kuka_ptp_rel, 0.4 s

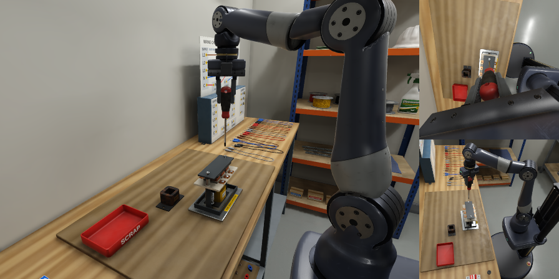R joints 25 18 60 0 102 -137, 441 -181 357, 0 0 -100, -93 -36 0, 31. Torso joints 480. Base. Camera 194 477 489, 39 -85 -36, -91 -42 -1

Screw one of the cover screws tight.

PTP_REL {A1 0.11, A2 -0.13, A3 1.45, A4 0.00, A5 -1.32, A6 -0.11}
GRIP(1.2)
